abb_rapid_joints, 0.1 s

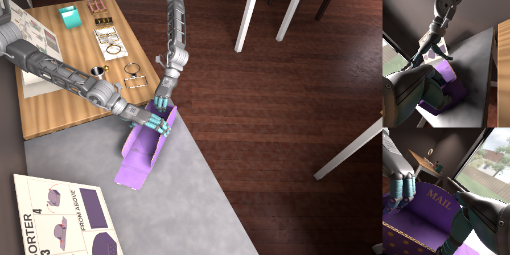R joints -3 19 -41 90 10 -18 4, 423 -14 837, 27 22 -94, 73 58 34, 96, tips 14 -37 105, 21 130 107, 4 130 108, -13 131 105. L joints -22 21 -25 98 -130 27 128, 316 87 804, 15 -18 -97, -61 76 -23, 12, tips 16 -37 123, 21 -64 126, 4 -65 124, -12 -64 121. Torso joints 545. Base. Camera 924 -209 1607, -46 36 -81, 53 84 7
T_ROB_R: MoveAbsJ [-3.3,19.2,-40.9,89.9,9.5,-17.8,3.7], vmax, fine, tool0;
T_ROB_R: g_MoveTo 96.0;
T_ROB_R: Set_thumb [14.3,-37.4,105.3];
T_ROB_R: Set_index [20.6,129.5,106.6];
T_ROB_R: Set_middle [4.1,130.3,108.0];
T_ROB_R: Set_ring [-12.7,130.8,104.5];
T_ROB_L: MoveAbsJ [-21.6,21.4,-25.0,97.9,-130.3,27.2,127.8], vmax, fine, tool0;
T_ROB_L: g_MoveTo 12.1;
T_ROB_L: Set_thumb [15.9,-37.0,123.0];
T_ROB_L: Set_index [20.5,-63.7,125.5];
T_ROB_L: Set_middle [3.9,-64.5,124.3];
T_ROB_L: Set_ring [-12.1,-64.2,121.1];
Set_torso [544.9];
Set_base [0.0,0.0,0.0];

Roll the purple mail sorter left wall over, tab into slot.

T_ROB_R: MoveAbsJ [-3.4,19.1,-40.9,89.6,9.4,-17.4,3.6], vmax, fine, tool0;
T_ROB_R: Set_thumb [13.3,-37.4,104.3];
T_ROB_R: Set_index [21.9,128.8,107.7];
T_ROB_R: Set_middle [4.3,130.5,108.0];
T_ROB_R: Set_ring [-12.8,130.8,104.3];
T_ROB_L: MoveAbsJ [-19.7,27.1,-30.2,96.0,-113.6,18.4,117.5], vmax, fine, tool0;
T_ROB_L: g_MoveTo 0.4;
T_ROB_L: Set_thumb [18.9,-65.0,109.0];
T_ROB_L: Set_index [20.5,-43.7,117.5];
T_ROB_L: Set_middle [3.9,-57.5,121.3];
T_ROB_L: Set_ring [-12.1,-59.2,120.1];
Set_base [0.1,0.0,0.0];
